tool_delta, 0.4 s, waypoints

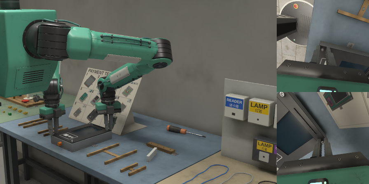R -140 581 1704, 0 100 1, 94 -1 34, 8. L -386 582 1651, 0 100 1, 63 0 78, 18. Base. Camera 638, 0 23 97, 100 0 0

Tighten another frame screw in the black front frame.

R500499500500500601492 L500499500500500399505 B500500500
